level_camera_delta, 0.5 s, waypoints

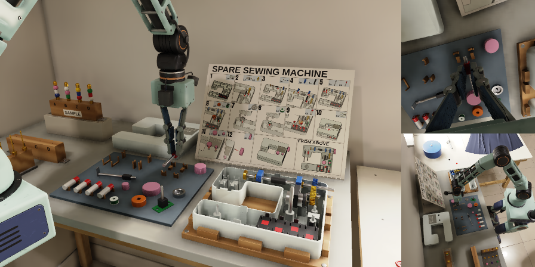R -75 363 819, -1 100 -1, 93 1 -37, 11. Base. Camera 449, -1 37 93, 100 2 0

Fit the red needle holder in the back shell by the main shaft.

R621471388500500500496
